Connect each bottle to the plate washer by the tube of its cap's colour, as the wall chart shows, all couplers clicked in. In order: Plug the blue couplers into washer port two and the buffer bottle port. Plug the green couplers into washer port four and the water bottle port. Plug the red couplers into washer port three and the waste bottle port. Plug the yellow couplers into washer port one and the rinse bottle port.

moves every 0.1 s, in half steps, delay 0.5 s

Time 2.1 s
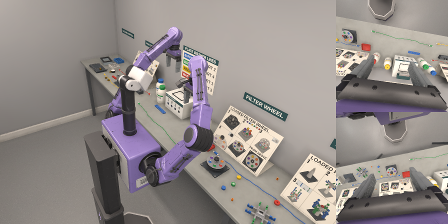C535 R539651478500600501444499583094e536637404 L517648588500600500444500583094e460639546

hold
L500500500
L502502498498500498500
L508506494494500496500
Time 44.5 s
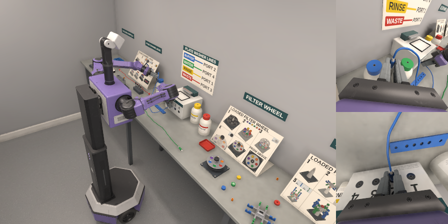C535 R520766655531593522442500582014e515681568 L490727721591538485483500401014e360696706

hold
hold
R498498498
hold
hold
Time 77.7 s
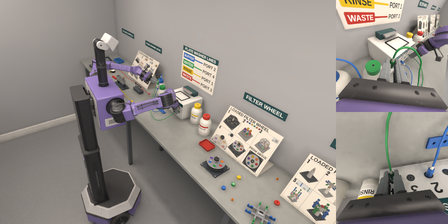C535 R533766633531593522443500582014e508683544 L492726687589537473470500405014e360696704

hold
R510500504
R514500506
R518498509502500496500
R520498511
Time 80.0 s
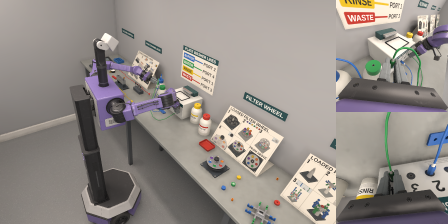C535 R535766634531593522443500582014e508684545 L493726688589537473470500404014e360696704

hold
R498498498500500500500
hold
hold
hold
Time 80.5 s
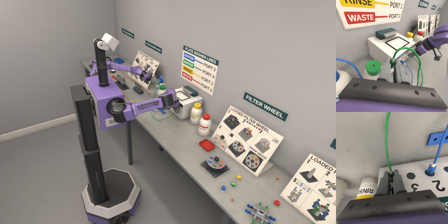C535 R535766634531592522443500582014e508684545 L493726688589537473470500404014e360696704

R498498498
hold
hold
hold
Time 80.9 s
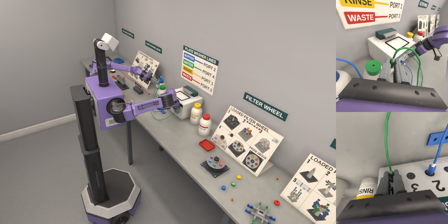C535 R535766634531592522443500582014e508684545 L493726688589537473470500404014e360696704

hold
hold
R500498498
hold
R500498498500500500516
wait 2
R500500500
R498500500 L500500502
R496488498 L508500512
R492472496498500502500 L517502525
R490446492 L531504541
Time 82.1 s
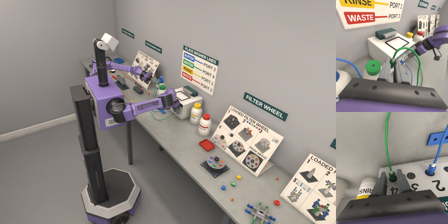C535 R535766634531592522443500582030e508684545 L493726687589537473470500405014e360696704

R488428488500500500500 L540506553
R489410478 L542508557
R485400468 L538510551500500500500
R481392457 L529516537
R480390451 L517524523
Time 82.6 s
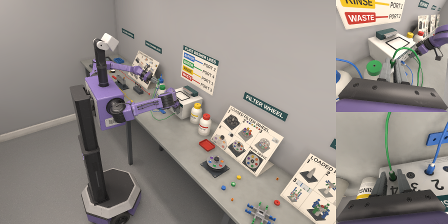C535 R534764634531593522443500582030e507682544 L494726689589537472470500405014e363696704

R480398451 L508526512500500500500
R481410455 L502526506
R485426464 L500520502
R489442470 L500516500
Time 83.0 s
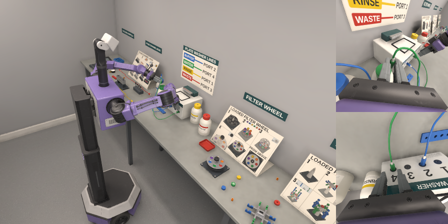C535 R533753631531592522443500582030e507676540 L500727697588537472470500405014e368696705

R493462480 L500512500
L500514500
R498492496 L500514500
L500516500500500502500
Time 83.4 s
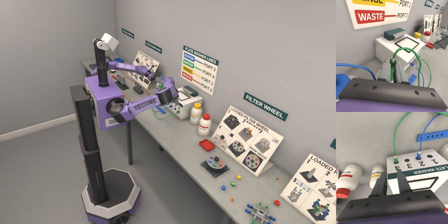C535 R529735623531592522442500582030e504666529 L502731700588538472470500405014e371698706

L500514500
hold
hold
hold
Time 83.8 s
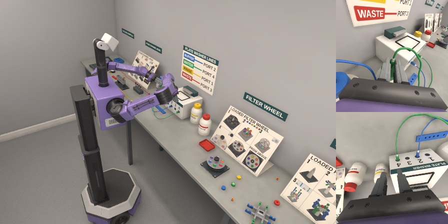C535 R528729620531592522443500582030e503664526 L502733700589537472470500405014e371698706

hold
hold
hold
L500514500500500504500
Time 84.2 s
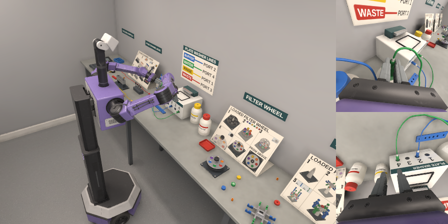C535 R528729620531592522443500582030e503664526 L502734700589537472470500405014e371699706

L500520500
L500526502500500506500
L500530502
L500534502500502508500
L500540502
L502544502500502510500
L502542504
L502542504500500512500
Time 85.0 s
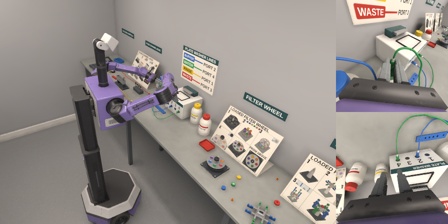C535 R528729620531592522443500582030e503664526 L502735700589537472470500405014e372699706

hold
hold
L500542502500500510500
L500532502500500508500
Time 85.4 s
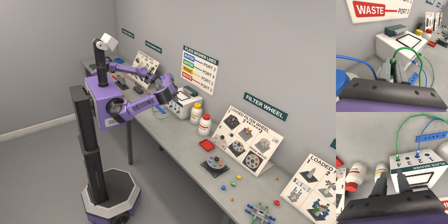C535 R528728620531592522443500582030e503664526 L502736700588537472470500405014e372700706

L500522500500500506500
L500510500500502504500
L498498498500502502500
L498496498500502500500
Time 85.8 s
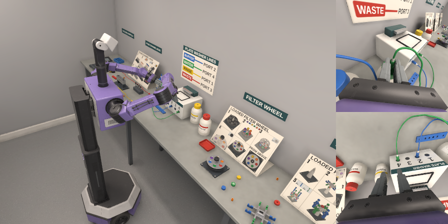C535 R527728619531592522443500582030e503664526 L502736700588537472470500405014e372700706

hold
hold
hold
hold
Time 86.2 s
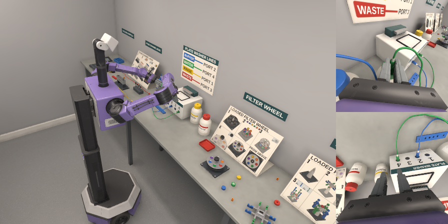C535 R528729620531592522443500582030e503664526 L502736700588537472470500405014e372700706

hold
hold
L498498498
hold
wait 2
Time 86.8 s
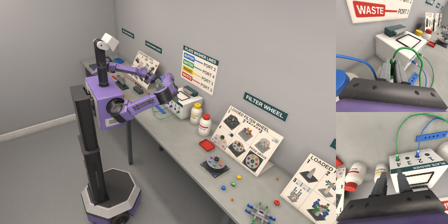C535 R528729620531593522443500582030e503664526 L502736700588537472469500405014e371699706

L498498500500500500516
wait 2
L500502500
R500492500 L494500502
R500468500 L474492507
R498436498 L452478512
R496404496500504500500 L429458520
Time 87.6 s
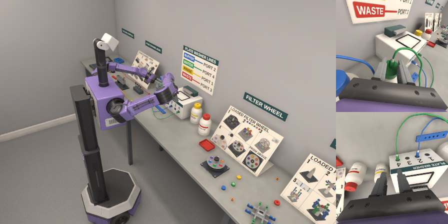C535 R528729620531592522443500582030e503664526 L502736700588537472469500405030e371699706

R494392488500510504500 L425434522
R493404474500524508500 L435410520
R493430460502536512500 L450390514502502502500
R492460450504544514500 L460378505504504504500
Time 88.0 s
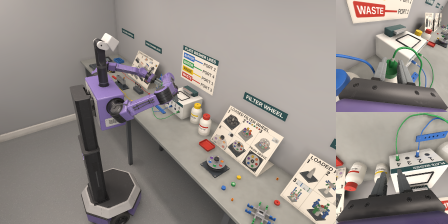C535 R528728620531593522443500582030e503664526 L501736700588537471469500405030e370699705

R492480446503548516500 L462382495508508510500
R490492446503550516500 L463402481513514518500
R490496446503550516500 L461430471519518525500
R490498446503550516500 L463462465523520529500
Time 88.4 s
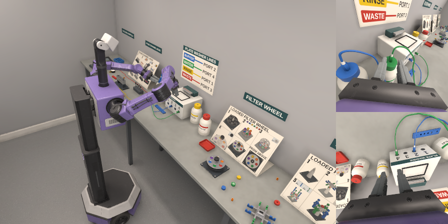C535 R527711618530593520448499585030e499657524 L489725704588537472470500405030e358697703

R490498446503550516526 L467484461525522531526
R490498446503550516500 L469496459525524531500
R490498446503550516500 L469500459525524533500
R488498448503550516500 L469502461525524533500
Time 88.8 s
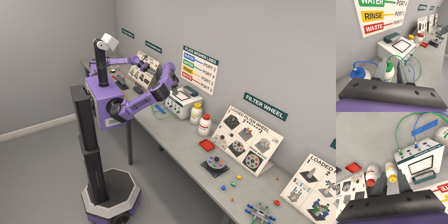C535 R526708610527595515472493596030e498656519 L483708703585543469465503406030e356695702

R488496448503550516500 L467504459525524533500
R488496448503550516500 L467502461525524531500
R488496448501548516500 L467502459525524531500
R488496448503548516500 L469502461525526531500
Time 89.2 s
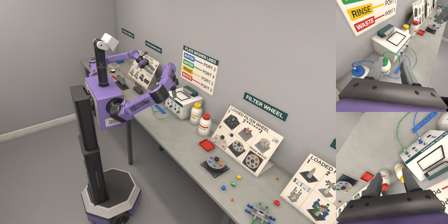C535 R524707602522597510499490599056e497656513 L478705697573560467453508412056e358692703

R488496448503550516500 L469502461525526533500
R488498448503550516500 L467502461525524533500
R488496448503550516500 L467500461527524533500
R488496448503550516500 L467498463527524531500
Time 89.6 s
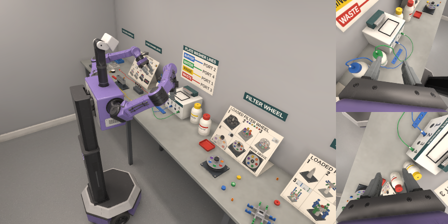C535 R522707594516598507526489596056e496657507 L473705691557575468441511420056e362689704

R488496448503550516500 L467498463525524531500
R488496450503550516500 L467498463525524533500
R490496452503548516500 L469498465525524531500
R489498456502542514500 L471498469523522529500
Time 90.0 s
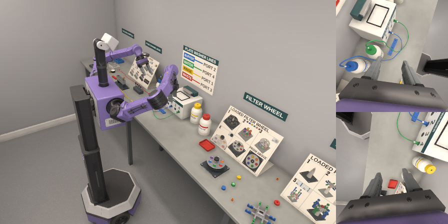C535 R521706587510599506548490587056e495658502 L469706686542586472431510429056e367686704

R491498462502536512500 L475498473519518525500
R491498470502530510500 L479498479515514520500e526480495
R493498478502522508500 L485498483512510514500
R494498488500514506500
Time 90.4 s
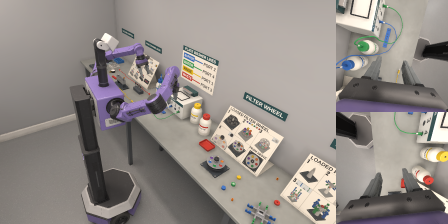C535 R519706579503600506570493571056e494661495 L464706680524595480421507440056e372680704

R498498494 L496500496504504504500
hold
R500500500
hold
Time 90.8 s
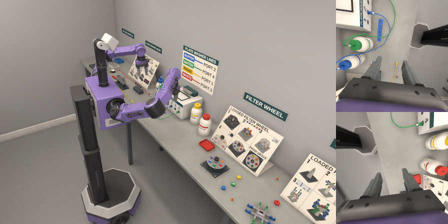C535 R517705572497600508585498553056e492664489 L459705675507599491414501450056e378675702

hold
B500500501
B500500505
B499500512
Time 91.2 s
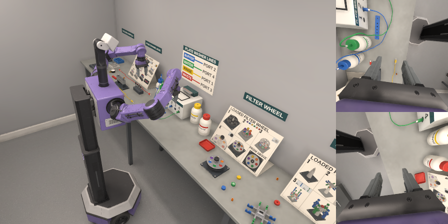C535 R517705571496600508587500549056e492664489 L458705674504600493412500452056e379674702

B498500521
B497500528
R498498502 L496500502 B497500535
B496500541
R500500502 B495500548
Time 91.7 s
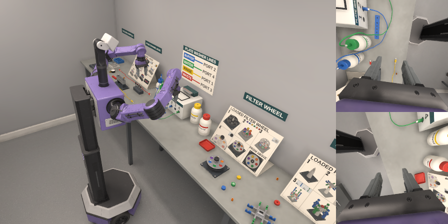C535 R517705572496600508586500550056e493664490 L457705675504600493413500451056e377674702

B495500555
B495500561
R498498502 B494500566
L498500502 B493500571
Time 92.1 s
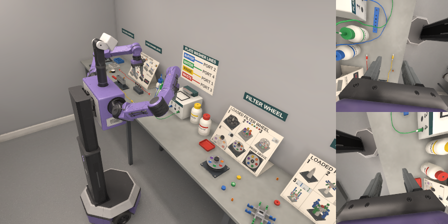C535 R515705583495600507581500558056e499664499 L446705680505600493418500443056e364674699

B493499576
R498500500 L496498498500498500500 B493499580
B493499582
B492499584
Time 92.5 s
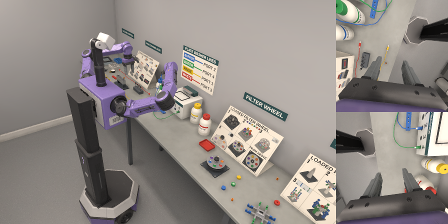C535 R510705600494600506572500569056e505664511 L428705685506600494427500431056e347674694

B492499587
B492499589
B492499590
B492499590
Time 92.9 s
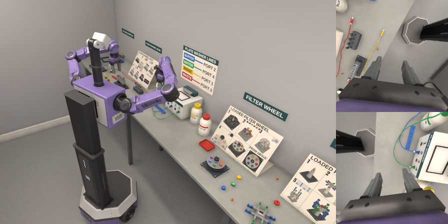C535 R499705623493600505555500583056e513664535 L399705688507600495444500417056e320674679

L500500500 B492499589
B492499588
B492499586
B493499584
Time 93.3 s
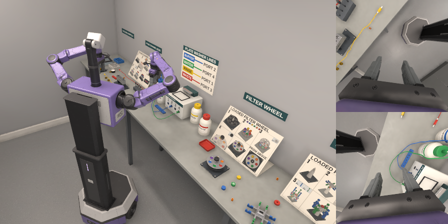C535 R480705645492600503533500594056e515664563 L367705684508600497467500406056e293674656

B493499581
B493499578
B493499573
B494499568
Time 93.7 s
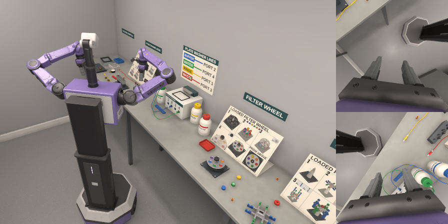C535 R452705664491600500505500600056e508664599 L333705670508600500495500400056e268674617

B495499563
B495499557
R502500500 L502500502 B496499551
B496499545
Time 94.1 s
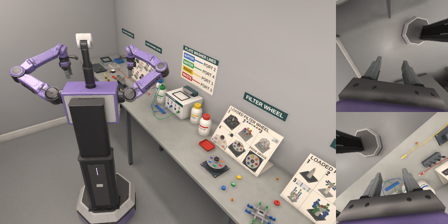C535 R430705672491600499485500599056e500664617 L313705655508600501515500401056e260674594

B497499538
R502500500 B497499531
B498499523
L502500502500502500500 B499499516
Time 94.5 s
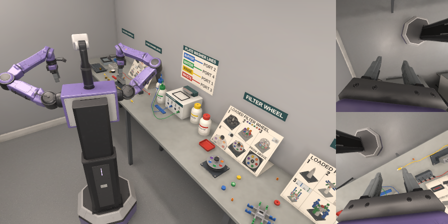C535 R410705676492600497468500595056e488664634 L297705638508600503532500405056e256674568

R504500500 B500499509
hold
L502500502
hold
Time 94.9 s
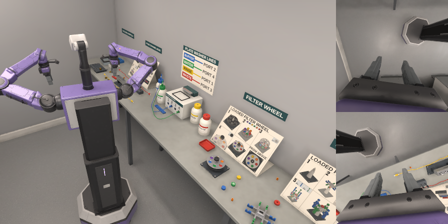C535 R397705676492600496458500591056e478664645 L290705626508600504542500409056e256674549

hold
hold
B501500500
B504500500
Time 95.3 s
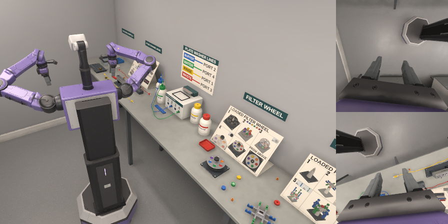C535 R396705676492600496457500590056e476664646 L289705625508600504542500409056e256674547

B511500500
B520500501
B528500504
B536501507
B543501508
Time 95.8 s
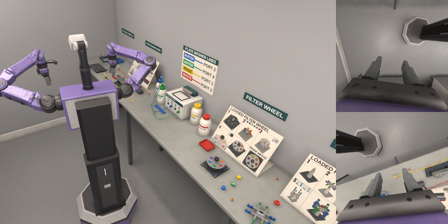C535 R396705676492600496457500590056e476664646 L289705625508600504542500409056e256674548

B550501507
B556501505
B561501504
B566501504
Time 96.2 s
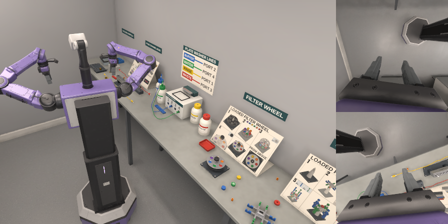C535 R395705682492600497458500591056e475664651 L287705632507600504541501409056e253674556

B569502503
B573502502
B575501500
B577501498
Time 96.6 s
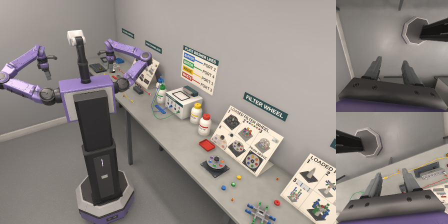C535 R385705703492600497457500590056e463664675 L277705652508600504542500409056e242674578

B576501499
B576501499
B575501498
B573501498
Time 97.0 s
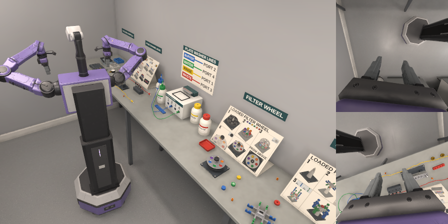C535 R371705729492600496457500590056e450664702 L264705678508600504543500409056e230674604

B569501498
B565501497
B560500497
B555500497
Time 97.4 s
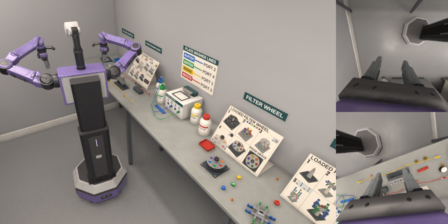C535 R358705758492600496457500590056e437664731 L251705706508600504542500409056e216674632

B548500498
B542500500
B534500500
B527500500
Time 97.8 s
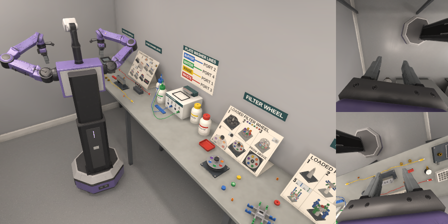C535 R346705783492600496457500590056e426664755 L239705732508600504542500409056e205674657

B519500500
B511500500
B504500499
B500500495
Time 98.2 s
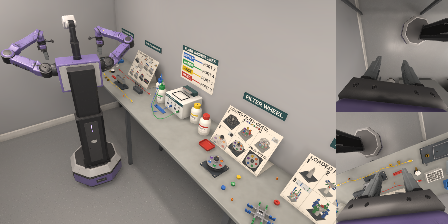C535 R339706799492600496457500590056e420664768 L232705748508600503542500409056e199674670

B500500487
B501500478
B501500470
R502502504 B501500462
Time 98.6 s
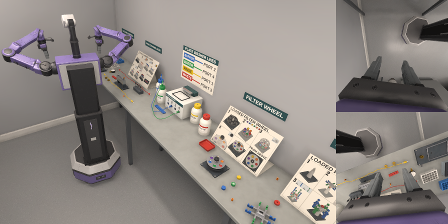C535 R336706807492600496457500590056e416664775 L228705756508600503542500409056e195674679

L502500502 B502500455
B503500448
B503500442
R502500500 L502500502 B503500435
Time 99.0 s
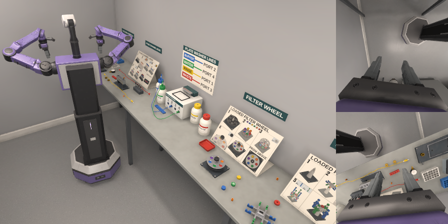C535 R341705805492600497461500592056e421664770 L232705760508600504538500407056e195674686

B503500430
B503500425
B503500421
R502500498 B503500417
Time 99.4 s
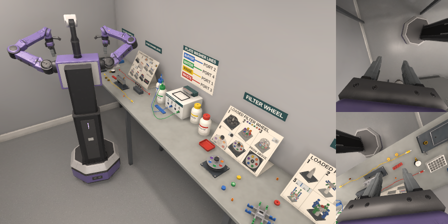C535 R357705804492600498474500596056e432664757 L242705773508600502525500403056e196674706

B504500415
L502500500 B504500413
B504500411
B504500410
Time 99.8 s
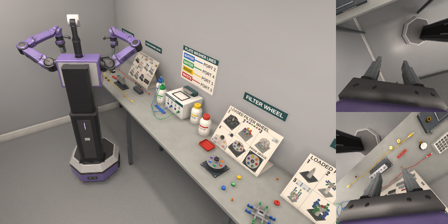C535 R380705796491600499494500600056e445664735 L262705789509600501505500400056e204674734

B504500410
B504500411
B504500412
B504500415
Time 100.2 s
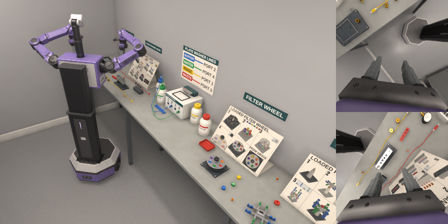C535 R406705782491600502518500598056e454664706 L289705803508600498481500402056e219674764

B503500418
B503500423
B503500427
B503500432
